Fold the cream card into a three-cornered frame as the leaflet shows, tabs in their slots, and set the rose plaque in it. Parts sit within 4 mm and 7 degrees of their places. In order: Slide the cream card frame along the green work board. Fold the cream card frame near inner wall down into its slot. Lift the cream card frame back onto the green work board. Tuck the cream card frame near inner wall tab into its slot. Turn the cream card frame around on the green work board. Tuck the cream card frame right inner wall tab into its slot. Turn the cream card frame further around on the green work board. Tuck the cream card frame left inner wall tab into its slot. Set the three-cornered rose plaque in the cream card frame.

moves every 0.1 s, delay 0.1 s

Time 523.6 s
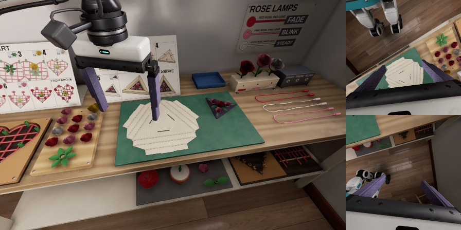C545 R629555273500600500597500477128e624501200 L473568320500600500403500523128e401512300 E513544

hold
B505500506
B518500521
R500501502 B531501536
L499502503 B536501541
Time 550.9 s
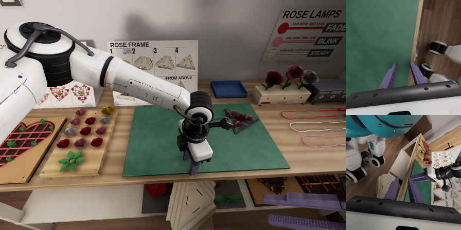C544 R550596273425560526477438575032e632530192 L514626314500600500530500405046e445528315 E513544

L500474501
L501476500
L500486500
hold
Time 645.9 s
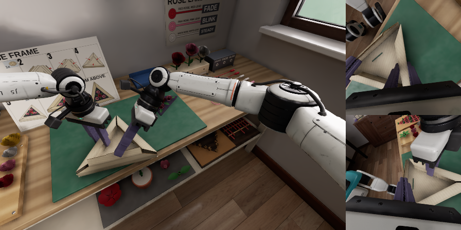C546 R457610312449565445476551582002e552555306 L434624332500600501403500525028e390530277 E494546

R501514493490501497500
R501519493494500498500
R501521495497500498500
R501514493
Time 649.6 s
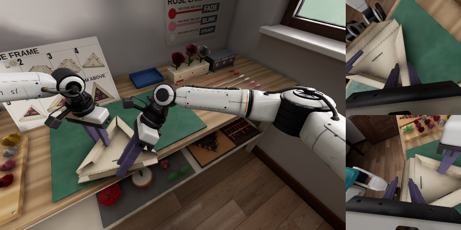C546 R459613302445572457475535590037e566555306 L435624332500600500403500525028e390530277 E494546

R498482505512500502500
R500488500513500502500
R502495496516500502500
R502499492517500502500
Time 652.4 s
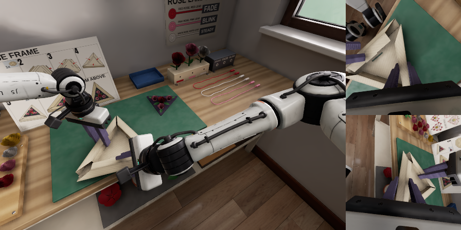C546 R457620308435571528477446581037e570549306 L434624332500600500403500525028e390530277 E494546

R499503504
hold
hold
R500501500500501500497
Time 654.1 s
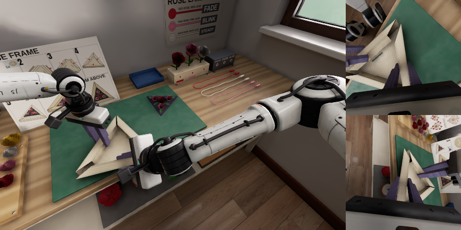C546 R457621310435570530477445580028e570550306 L435624332500600500403500525028e390530277 E494546

R499501503495500498500
R498502506490500497500
R498503508488500497500
R498503509488501496500
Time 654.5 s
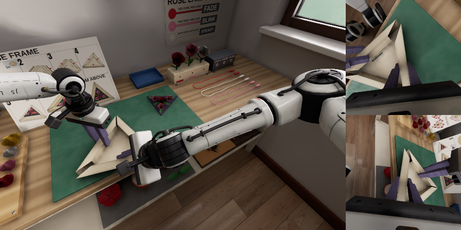C546 R456621311437574522476454586028e568544307 L434624332500600500403500525028e390530277 E494546

R498502507489501496500
R498501507490501496500e487480501 Le500500500
R498501506490501497500e489485500
R498500506490501497500 L501501499
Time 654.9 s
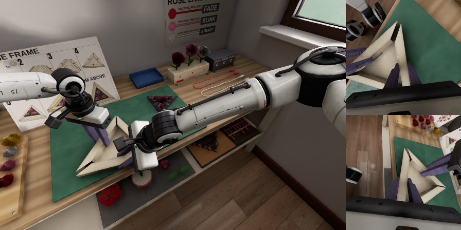C546 R456621313442581506473474593028e563535308 L434624332500600501403500525028e390530277 E494546

R498500506490501497500
R498501506489501497500
R498501505489501497500
R498501505489501497500
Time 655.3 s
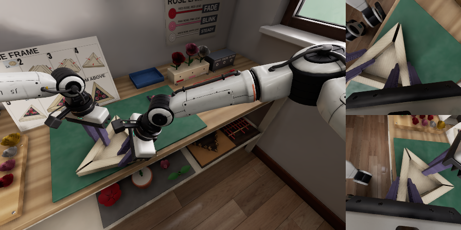C546 R456621314446584492472491596028e562540308 L434624332500600501403500525028e390530277 E494546

R499503503490501498500
R499505502492501499500
R500507500
R500508498501501500500
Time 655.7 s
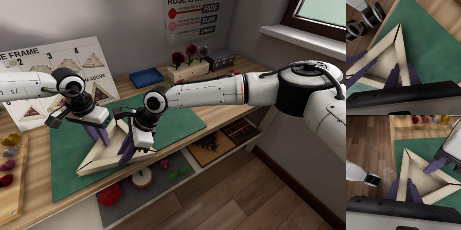C546 R456622314448583481472505596028e560545308 L434624332500600501403500525028e390530277 E494546

R501507497505501500500
R502505495505500500500e500489501
R502505495503500500500e499493501
Le501500501
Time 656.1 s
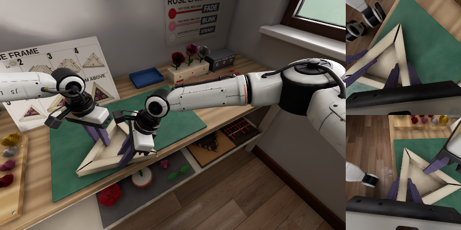C546 R456622313446583487473498596028e562541308 L435624332500600500403500526028e390530277 E494546

hold
hold
R500500500500500500500
hold
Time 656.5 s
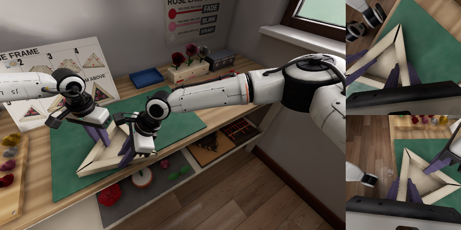C546 R456623313446583487473498596028e562541308 L435624332501600500403501525028e390530277 E494546

hold
hold
R500500500500500500516
hold
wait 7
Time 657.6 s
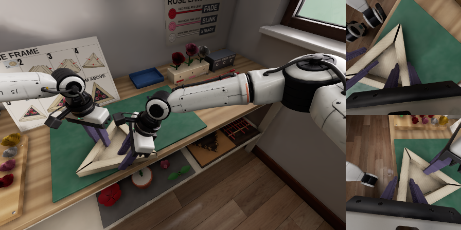C546 R456623313446583487473498596044e562541308 L435624332501600500403501525028e390530277 E494546

R507492501500500499500
R515481502
R518474504
R518473504
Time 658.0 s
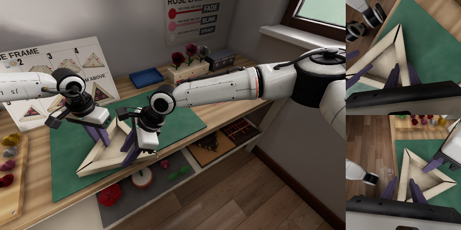C546 R462614314447584488474498596044e567537308 L435624332501600500403501525028e390530277 E494546

R512482503
R504494501
R500500500
hold
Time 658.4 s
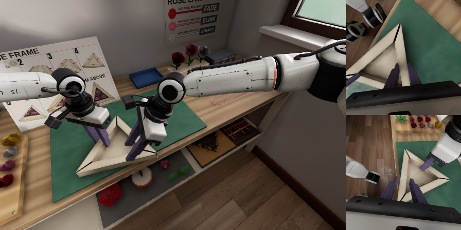C546 R464611314447584487473498596044e571534307 L435624332500600500403500525028e390530277 E494546

L499501501500500500518
hold
hold
hold
hold
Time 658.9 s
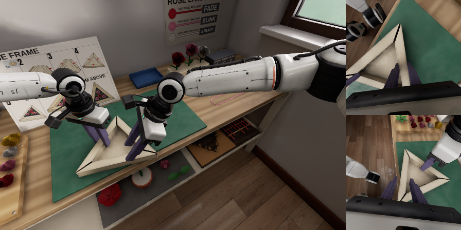C546 R464611314447584487473498596044e571534307 L434624332500600500403501525045e390530277 E494546

hold
R501499500 L501499500
R512493500e510491498 L500489499
R526485500 L497475499
R535481499 L492470496
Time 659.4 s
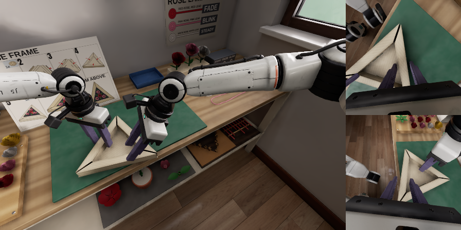C546 R470607314447584487474498596044e576531306 L434619331500600500403500525046e389528276 E494546

R538482499 L487472491
R539483499 L478476486
R539482498e537492484 L470479481
R539482498e535491482 L465481478
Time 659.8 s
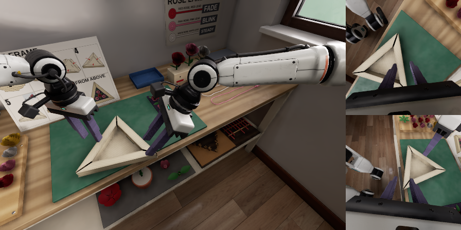C546 R487599314447584488474497596044e593528300 L425608326501600500403501525046e381524266 E494546

R540483499e532493481 L462482477
R540482499 L461483476
R539483499 L461483476
R526489499 L462482476
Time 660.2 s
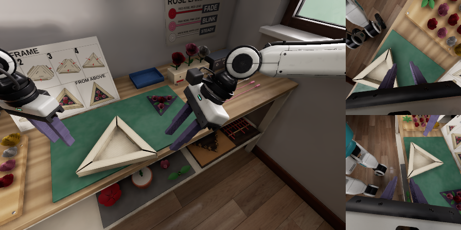C546 R503592313447584488474497596044e609526290 L410601316501600501403501525046e370524250 E494546

L463483477
R500500500 L475489485
L491496494
hold
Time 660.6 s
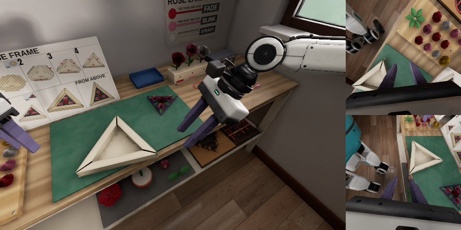C546 R507590313447584487473498596044e610526289 L397595309501600501403501525046e367526239 E494546

hold
hold
B508500500
B522500500
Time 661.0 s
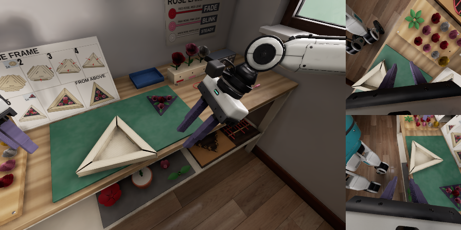C546 R507590313447584487473498596044e610526290 L397595308500600500403500525046e366526241 E494546

B535500500
L499502503 B540500500
B533500500
B518500500
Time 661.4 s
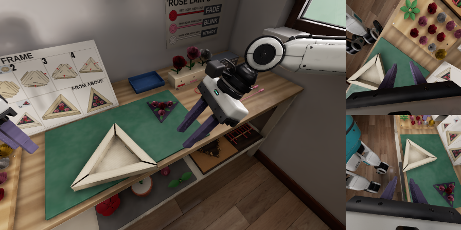C546 R507590313447584487473498596044e610526290 L397595308500600500403500525046e366526241 E494546

hold
hold
hold
hold
